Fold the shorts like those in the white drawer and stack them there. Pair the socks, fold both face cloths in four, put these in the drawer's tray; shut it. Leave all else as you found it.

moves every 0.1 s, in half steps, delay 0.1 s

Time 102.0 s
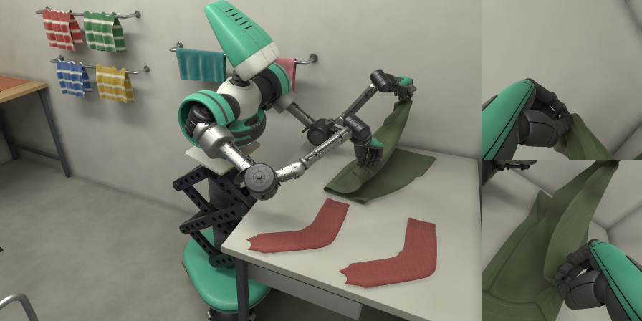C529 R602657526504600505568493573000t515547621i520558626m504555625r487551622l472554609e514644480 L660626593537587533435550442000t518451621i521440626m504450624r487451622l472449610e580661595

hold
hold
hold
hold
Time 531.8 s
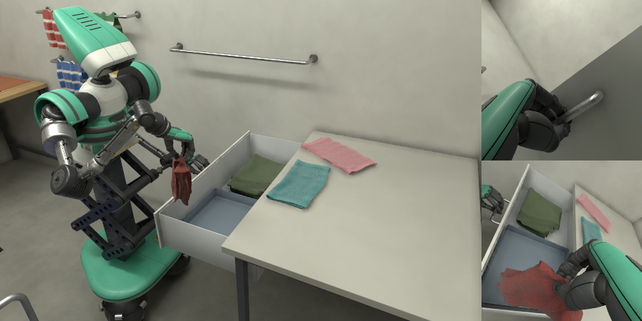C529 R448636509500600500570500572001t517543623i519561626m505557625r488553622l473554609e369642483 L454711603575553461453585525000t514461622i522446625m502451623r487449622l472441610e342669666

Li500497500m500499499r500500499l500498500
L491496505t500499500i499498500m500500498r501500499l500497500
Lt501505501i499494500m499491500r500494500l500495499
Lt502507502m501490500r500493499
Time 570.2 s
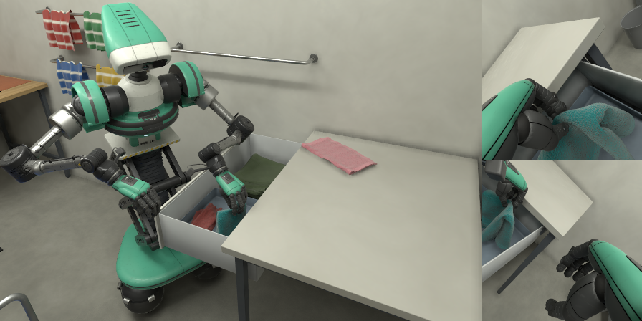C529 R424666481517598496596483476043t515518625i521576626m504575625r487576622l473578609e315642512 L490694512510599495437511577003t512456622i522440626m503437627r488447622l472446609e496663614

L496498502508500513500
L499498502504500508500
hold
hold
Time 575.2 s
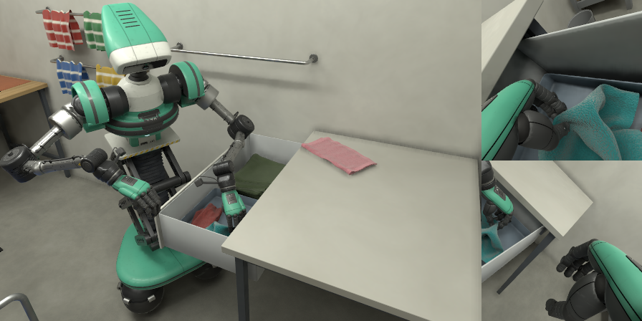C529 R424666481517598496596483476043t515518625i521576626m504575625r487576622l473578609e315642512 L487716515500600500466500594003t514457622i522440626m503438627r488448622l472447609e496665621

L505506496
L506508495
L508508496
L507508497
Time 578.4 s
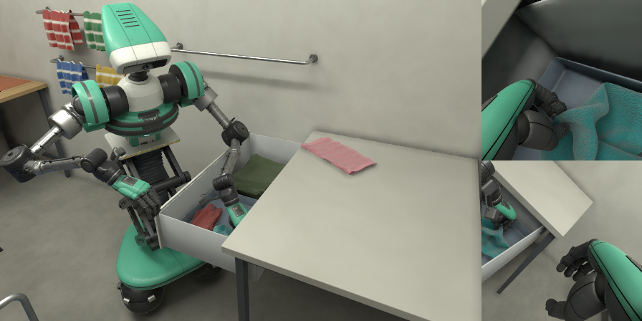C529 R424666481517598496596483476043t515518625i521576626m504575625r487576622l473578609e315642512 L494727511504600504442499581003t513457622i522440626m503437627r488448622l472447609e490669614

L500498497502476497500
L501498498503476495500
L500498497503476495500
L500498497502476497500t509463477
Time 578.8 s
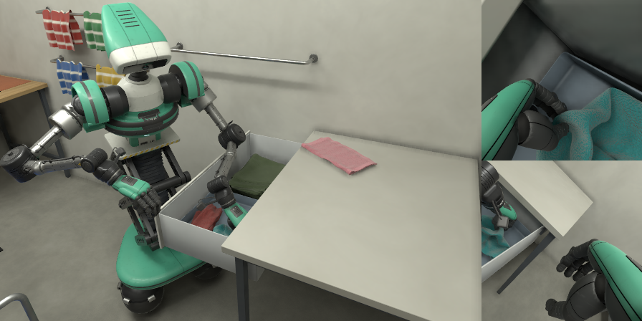C529 R424666481517598496596483476043t515518625i521576626m504575625r487576622l473578609e315642512 L495726511505600507428499570003t512457622i522440626m503437627r488448622l472447609e486670610

L501498498502478497500
L500498500502482497500e492496480
L500498500502486497500
L498498499501492498500
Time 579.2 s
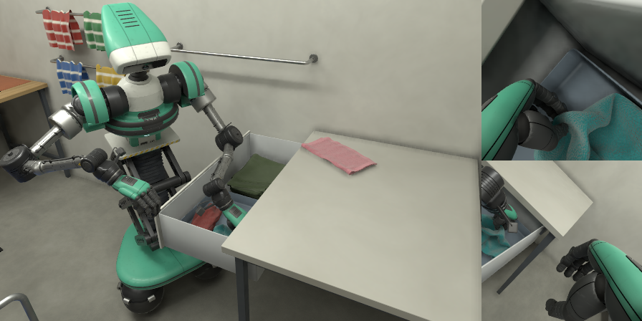C529 R424666481517598496596483476043t515518625i521576626m504575625r487576622l473578609e315642512 L495726510506599510419499558003t511457622i522441626m503437627r488447622l472447609e483670606

hold
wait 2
Lt508472485i498521491m501515493r500499499l500498500
L499498502502498501500t505493497i499508496m501508496r500495500l500493500
Lt504506502i499502499m501505498r500494499
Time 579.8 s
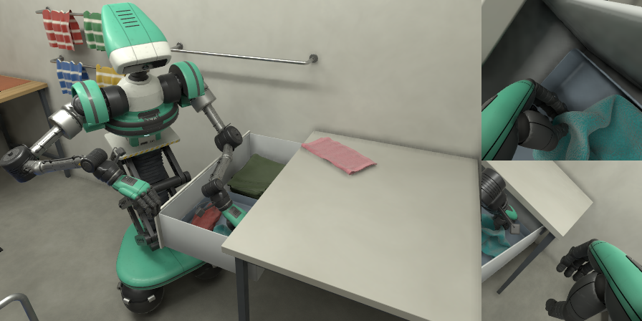C529 R424666481517598496596483476043t515518625i521576626m504575625r487576622l473578609e315642512 L494726510506599511417499556004t511458622i522441626m503437627r487445622l472444609e483670604

Lt504514502i499495499m501499498r500490499l500491500
L499498502t504510502i499499500m501503498r500496500l500496500
Lt503512501i499493500m500496499r500493500l500492500
L499498502t501507500m500495500r500495500l500493500
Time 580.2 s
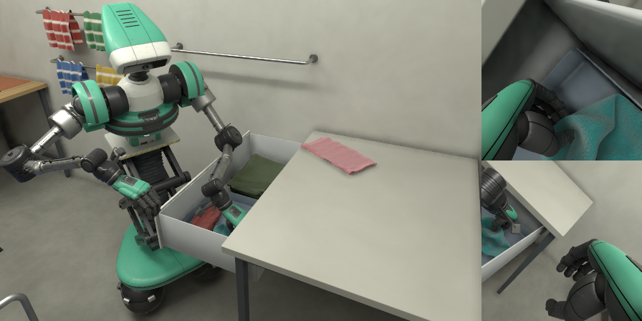C529 R424666481517598496596483476043t515518625i521576626m504575625r487576622l473578609e315642512 L494726511506599511417499556016t516469625i521438625m504438625r487438622l472437609e483670604

Lt499503500i500495500r500495500
hold
hold
hold
L497488500500500503500
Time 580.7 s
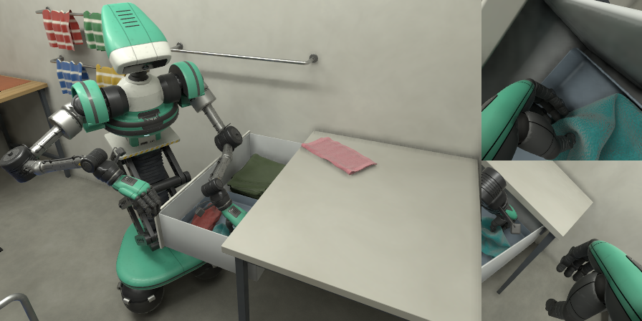C529 R424666481517598496596483476043t515518625i521576626m504575625r487576622l473578609e315642512 L494726511506599511417499556026t515474625i521432626m504433625r487432621l472430609e483670604

L496478502
L495466504497502500500
L493460507496502499500
L489456512490502500500
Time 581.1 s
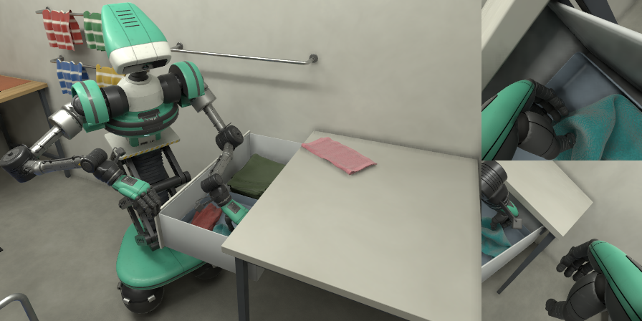C529 R424666481517598496596483476043t515518625i521576626m504575625r487576622l473578609e315642512 L493720511505599510417498556026t515474625i521432626m504433625r487432622l472430609e484670605

L487458515484504501500
L488460521483506500500
L488460521484508501500
L487464518493516503500
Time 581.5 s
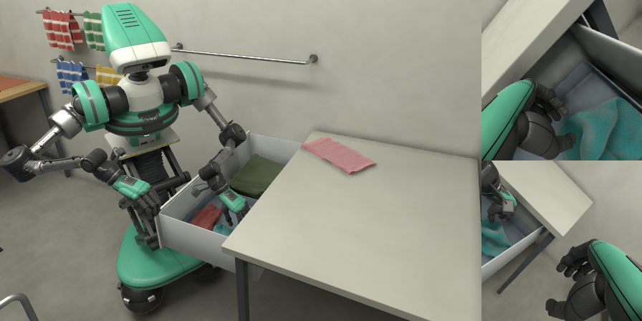C529 R424666481517598496596483476043t515518625i521576626m504575625r487576622l473578609e315642512 L491712514505600499419505559026t515474625i521432626m504433625r487432622l472430609e487671612

L487464518500522503500
L487464518504524505500e527482521
L487466518504526505500e528482520
L487466518505526503500
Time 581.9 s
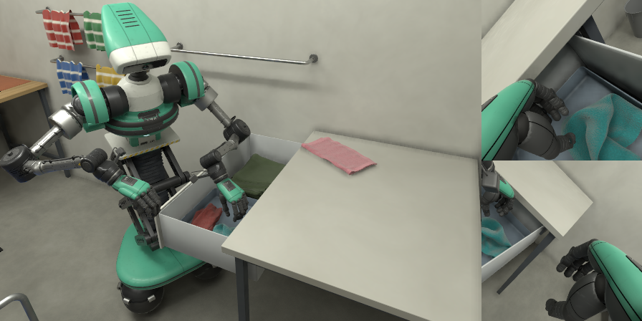C529 R424666481517598496596483476043t515518625i521576626m504575625r487576622l473578609e315642512 L488704518502600497430503571026t515474625i521432626m504433625r487432622l472430609e492669618

L487468518505524503500
L488474516502520504500
L491482513502516504500
L495490507
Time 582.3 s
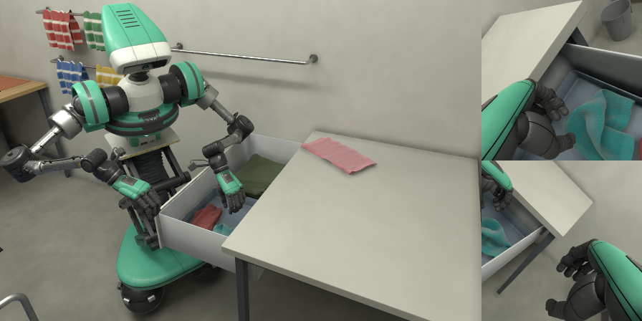C529 R424666481517598496596483476043t515518625i521576626m504575625r487576622l473578609e315642512 L485698522500600500442500582026t515474625i521432626m504433625r487432622l472430609e496666622

hold
hold
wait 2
L500500503500508500500
L499500504500516500500t500501500i500499500m500499500r500499500l500499500
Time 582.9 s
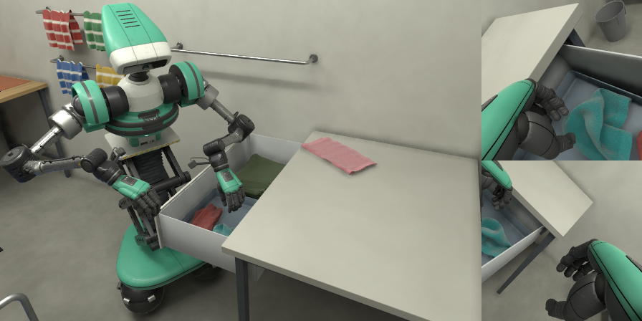C529 R424666481517598496596483476043t515518625i521576626m504575625r487576622l473578609e315642512 L485697522499600500444499583026t515474625i521432626m504433625r487432622l472430609e497665623

L498502506500524500500
L495502507500530500500m500498500r500499500l500499500
L495504507500532500500t500501500r500499500l500499500
L495506507500534500500t500502500i500499500r500498500l500498500
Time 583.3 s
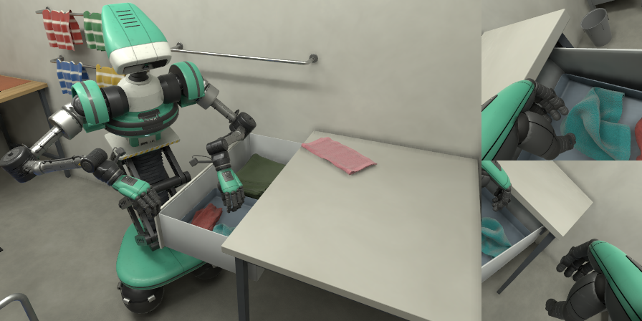C529 R424666481517598496596483476043t515518625i521576626m504575625r487576622l473578609e315642512 L484697523500600500458499591028t515474625i521431626m504432625r487431622l473429609e499663626

L495508507500534500500m500499500
L495508507499532502500i500498500m500499500
L495510507499532502500i500499500l500499500
L495512507500532500500t500501500i500499500m500499500r500499500l500499500
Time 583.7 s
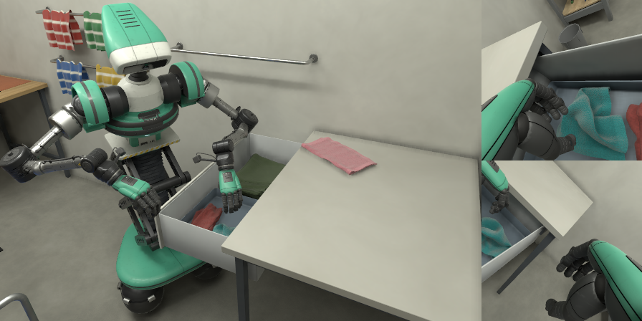C529 R424666481517598496596483476043t515518625i521576626m504575625r487576622l473578609e315642512 L483699524500600500485500599031t515476625i521430626m504430625r487429622l473427609e501660631

L494512508500532500500i500499500
L494512508500532500500t500502500m500498500r500498500l500499500
L494514508500532500500i500499500r500499500l500499500
L495514507499532502500i500499500r500499500l500499500
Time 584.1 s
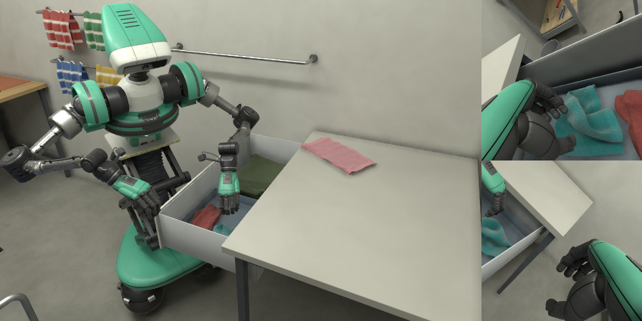C529 R424666481517598496596483476043t515518625i521576626m504575625r487576622l473578609e315642512 L482702526500600500506500600033t515477625i521429626m504429625r487428622l473427609e503659632

L494514508499534502500l500499500e509486501
L493514507500534500500
L491516509500532500500
L490520510502532501500
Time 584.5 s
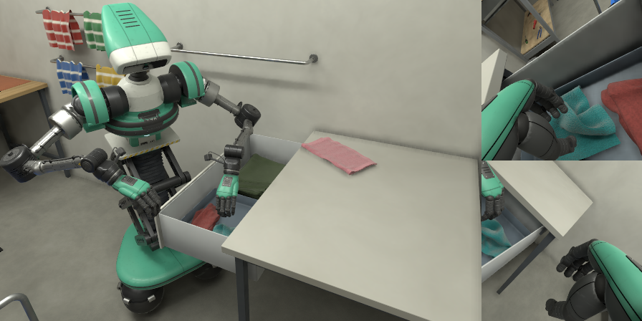C529 R424666481517598496596483476043t515518625i521576626m504575625r487576622l473578609e315642512 L481705527501600500530500595035t515478625i521428626m504428625r487427622l473425609e504657632

L490522510502532501500
L490524507500532500500
L491528509500534500500
L493530507500532500500
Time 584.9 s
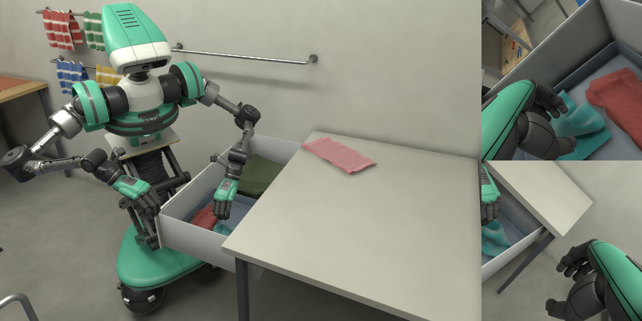C529 R424666481517598496596483476043t515518625i521576626m504575625r487576622l473578609e315642512 L478710529500600500555500584035t515478625i521428626m504428625r487427622l473425609e504657630

L494530505500528500500
L495532504500522500500
L499536502500512500500
L499540502
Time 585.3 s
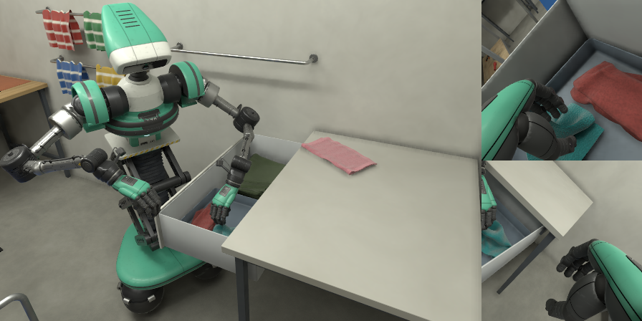C529 R424666481517598496596483476043t515518625i521576626m504575625r487576622l473578609e315642512 L477717530500600500569500572035t515478625i521428626m504428625r487427622l473425609e502660628

L499536502
L499528502
L500516500500500500500
hold
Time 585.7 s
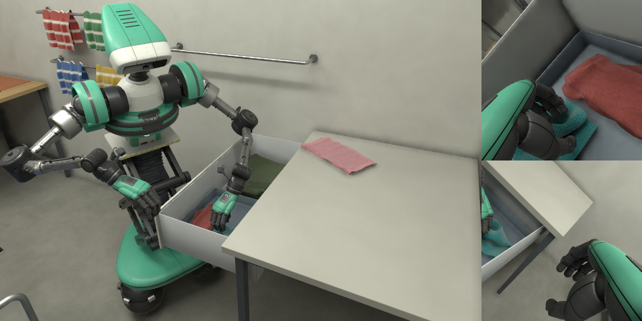C529 R424666481517598496596483476043t515518625i521576626m504575625r487576622l473578609e315642512 L477724530500600500570500572035t515478625i521428626m504428625r487427622l473425609e500661627

hold
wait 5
Lt500497500i500502500m500501500r500505500l500505500
Lt501490498i500505499m500502499r500507500l500506500
Lt500496500i500504500m500505500r500504500l500504500
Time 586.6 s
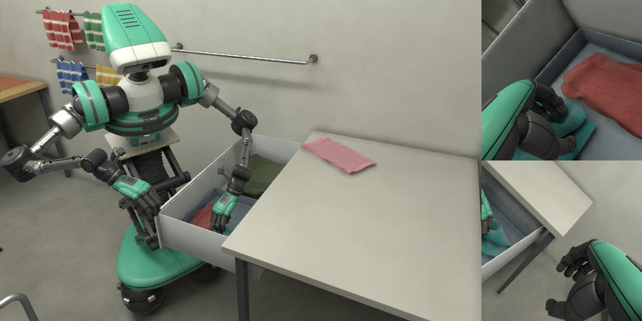C529 R424666481517598496596483476043t515518625i521576626m504575625r487576622l473578609e315642512 L477725530500600500570500572034t515478625i521428626m504428625r487428622l473426609e500662627

Lt501493498i500504499m500502499r500504500l500504500
Lt500502500i500501500m500501500r500499500l499500500
Lt500498500i500502500m500501500r500502500l500502500
L500498500t500492498i500505499m500503500r500503500l500503500
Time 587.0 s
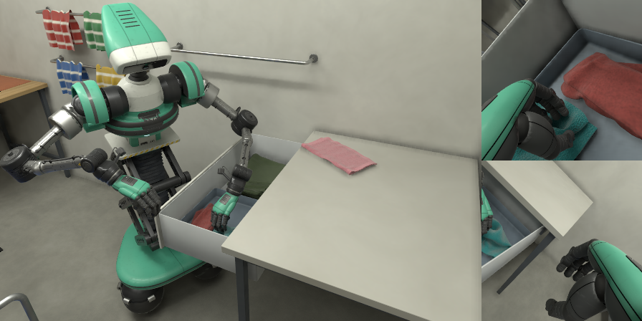C529 R424666481517598496596483476043t515518625i521576626m504575625r487576622l473578609e315642512 L477725530500600500570500572024t515471624i521433625m504431625r487433622l472432609e500662627

Lt500500501i500502501m500503501r500502500l500501500
Lt500496500i500502500m500501500r500503500l500503500
Lt501488496i500507498m500504499r500503500l500503500
Lt503475490i499514495m500508497r500504500l500504500
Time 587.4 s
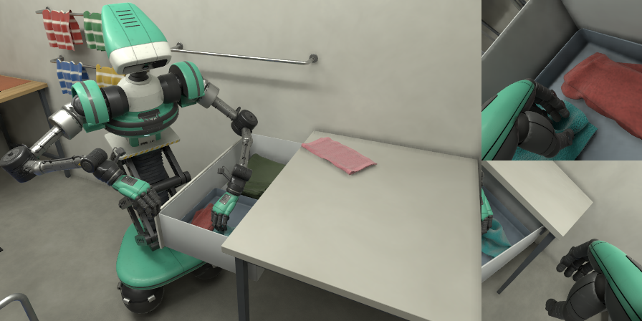C529 R424666481517598496596483476043t515518625i521576626m504575625r487576622l473578609e315642512 L477725530500600500570500572013t516464623i521438625m504435625r487437622l473435609e500662627

Li499512496r500503500l500503500
Lt501487494r500503500
Lt501488495i500510497m500503499r500503500l500502500
Ll500502500
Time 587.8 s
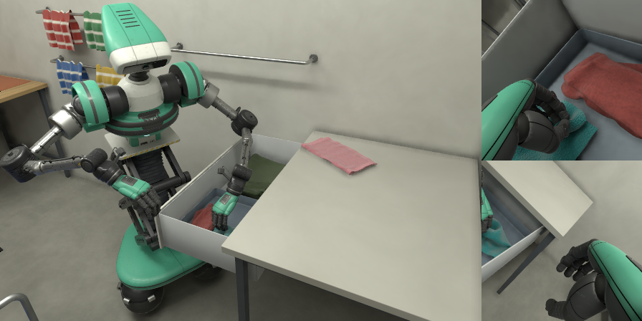C529 R424666481517598496596483476043t515518625i521576626m504575625r487576622l473578609e315642512 L477725530500600500570500572000t517454619i520442624m504440623r487440622l473438609e500662627

L500500500t501487495i500511496m500504499r500502500l500503500
Li499509497m500505499r500502500
Lr500502500l500502500
Lt502488494i499511496m501506498r500503499l500502500
Lm501507498
Lt502487494
Ll500501500
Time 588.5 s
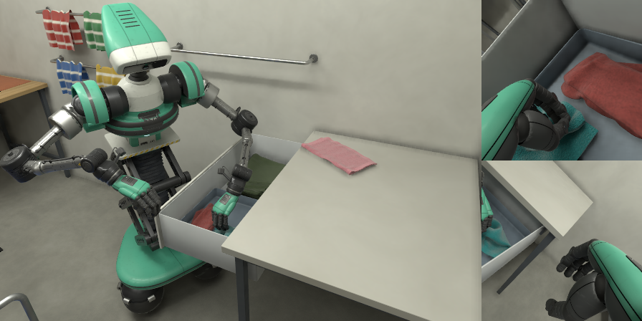C529 R424666481517598496596483476043t515518625i521576626m504575625r487576622l473578609e315642512 L477725530500600500570500572000t516452620i521445624m504440624r487444621l473443609e500662627

Li499511496r500502500
Lm500507498l500501500
L501498498
L500498497t501488495i500510496m500506498r501500500
L501498496499500502500t500499500i501503499m500503499r500497500l499497500
Lt499513503i501494500m500497500r500492500l500493500
L500500497t499520504i500489501m500493500r500491500l498488500
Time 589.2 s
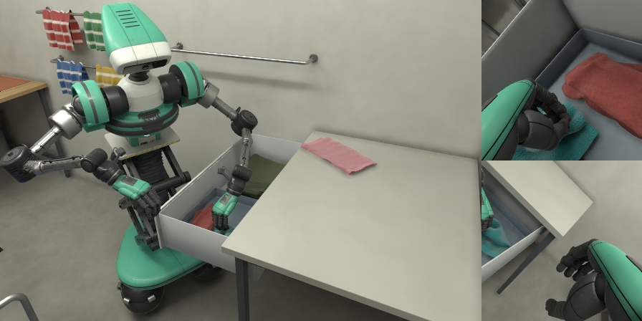C529 R424666481517598496596483476043t515518625i521576626m504575625r487576622l473578609e315642512 L477725530500600500570500572000t516453620i521445625m504441625r488445622l473443609e500662627

Lt499518504i500493501m501496501l500493500
L500502497t500514502i500491501m500493501r500492500l500492500
Lt500505500i500496500m500497500r500495500l501496500
L500502497t500506500i500493500m500493500r500492500l500493500
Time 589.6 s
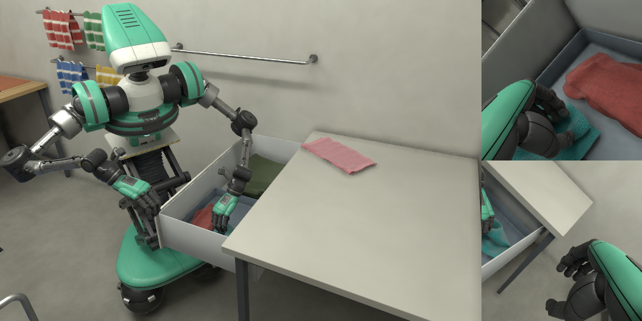C529 R424666481517598496596483476043t515518625i521576626m504575625r487576622l473578609e315642512 L477725529500600500570500572023t515472625i521435626m504435626r488435622l472433609e500662626

L500502500l500495500
Lm500496500
hold
Lt500501500
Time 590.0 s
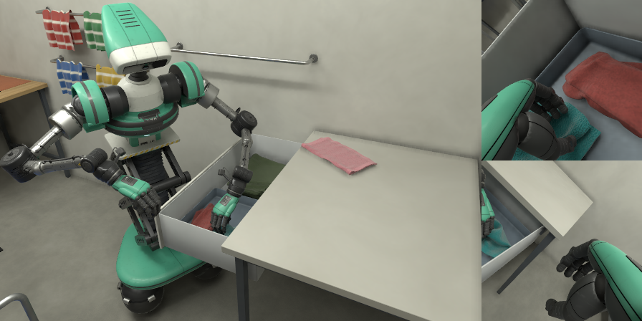C529 R424666481517598496596483476043t515518625i521576626m504575625r487576622l473578609e315642512 L477725529500600500570500572035t515478625i521428626m504428625r488427622l472425609e500662626

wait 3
L500500500
L500502500
L498504499
L498506499
L500506500
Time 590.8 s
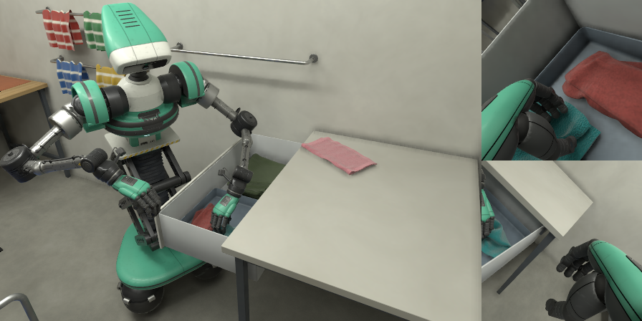C529 R424666481517598496596483476043t515518625i521576626m504575625r487576622l473578609e315642512 L477726529500600500570500572036t515479625i521428626m504428625r488427622l472425609e499662626

L500506500
L499506502
L499506502
L500506500
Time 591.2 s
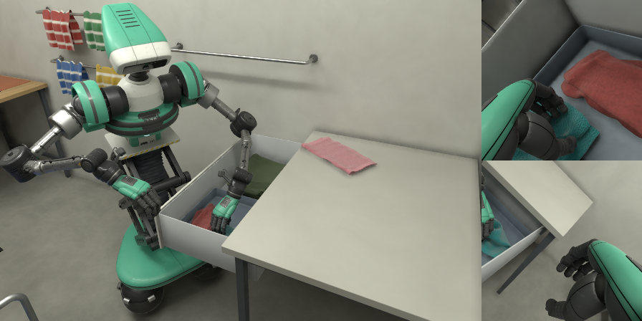C529 R424666481517598496596483476043t515518625i521576626m504575625r487576622l473578609e315642512 L477727529500600500570500572036t515479625i521428626m504428625r488427622l472425609e499663626

L500506500
hold
hold
hold
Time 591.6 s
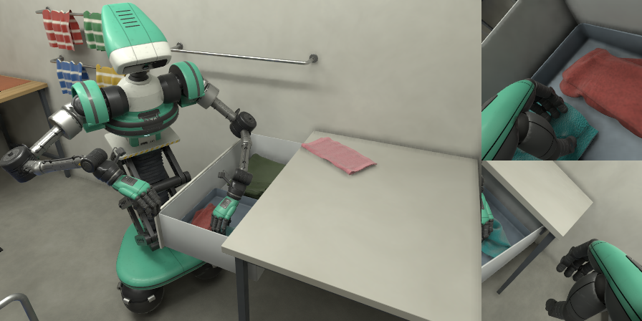C529 R424666481517598496596483476043t515518625i521576626m504575625r487576622l473578609e315642512 L477728529500600500570500572036t515479625i521428626m504428625r488427622l472425609e499663626

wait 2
L500502500t500499500i500501500m500501500r500501500l500501500
L500502500501500498500
L499502502t500496500i500502500r500505500l500505500
Lt501490498i500505499m500502499r500506500l500506500
L502502501t501484496i500508498m500504499
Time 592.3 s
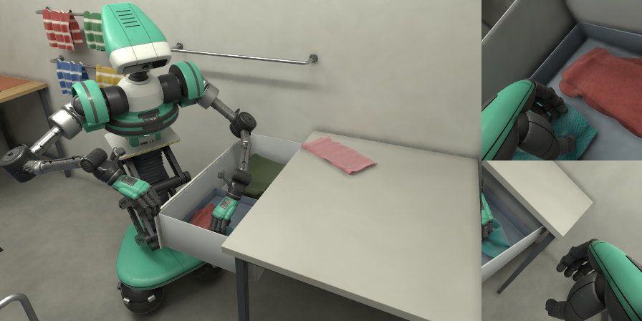C529 R424666481517598496596483476043t515518625i521576626m504575625r487576622l473578609e315642512 L477729529500600500570500572032t515476624i521429626m504429625r488430622l472428609e499663625

L502502501i500508498m500504499r500504500l500503500
L500502500t500491498m500503500r500503500l500502500
Lt500498500i500502500r500503500l500503500
Lt500492498i500505499m500504499r500503500l500503500
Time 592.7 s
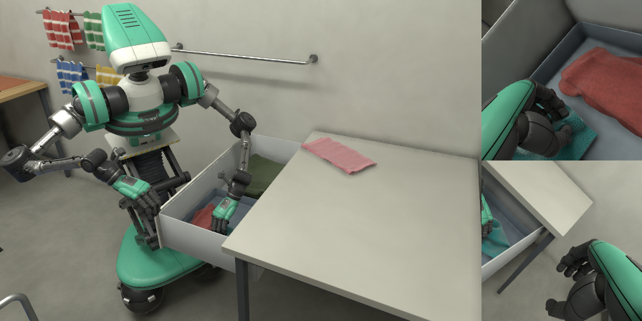C529 R424666481517598496596483476043t515518625i521576626m504575625r487576622l473578609e315642512 L477729529500600500570500572013t516463621i521437624m504433624r488434622l472433609e499663625

Lt501484494i499510498m500507499r500503500l500503500
Lt501483493i499510497m500507498r500504500
Lt501486494i499510497m500506499r500504500l500503500
L498500499t501486494i500510497m501505499r500504500l500503500
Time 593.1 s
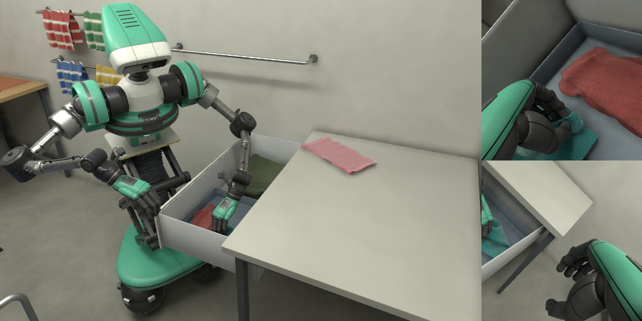C529 R424666481517598496596483476043t515518625i521576626m504575625r487576622l473578609e315642512 L477729529500600500570500572004t517457620i520440624m504438624r487438622l473436609e499663625

Li500511497m501505499l500503500
Lt501485494m500505499r500503499l500502500
Lt501484493i499512496m500506498l500502500
L498500499i499513496r500503499l500502500
Lt501484493m500506498l500502500
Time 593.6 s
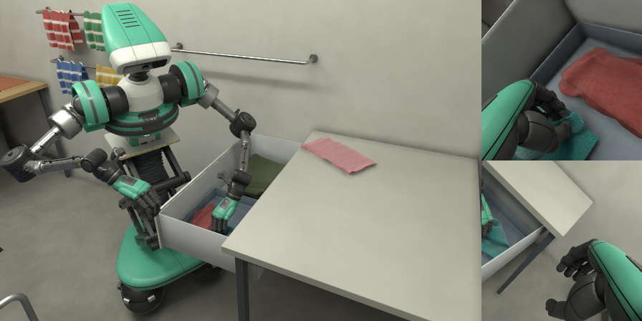C529 R424666481517598496596483476043t515518625i521576626m504575625r487576622l473578609e315642512 L477729529500600500570500572002t517457621i520440624m504440624r487441622l473440609e498663625

Lt501483493r500502500
Li500514495m500506498r500502500l500502500
Lt501482492
Li500515495m501507498r500502500l500502500
hold
Lt501481491
Li499515494m500507497r500502500l500501500
L500498500500498500500
L500494500t501480491
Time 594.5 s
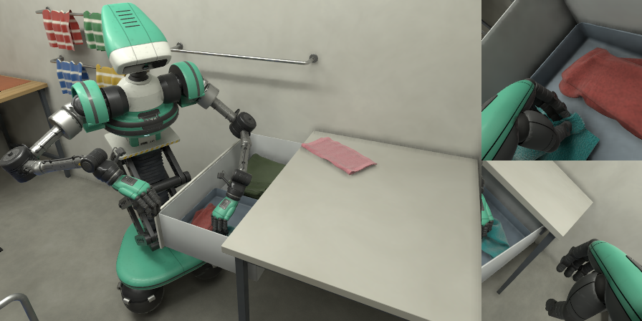C529 R424666481517598496596483476043t515518625i521576626m504575625r487576622l473578609e315642512 L477729528500600500570500572001t517457622i522441625m504441625r487445622l473444610e498663625

L500488497499496502500
L500480493m501507497l500501500
L501478491499496502500i498516494
L500478490496494502500
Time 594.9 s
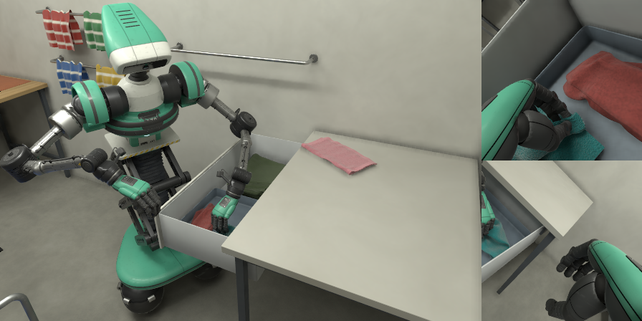C529 R424666481517598496596483476043t515518625i521576626m504575625r487576622l473578609e315642512 L477725527499600499568501574001t517457622i522441625m504442625r487447622l473445610e499663625

L498482489496494502500
L498484489499494502500r500501500
L499484487499494502500
L498486486496494502500
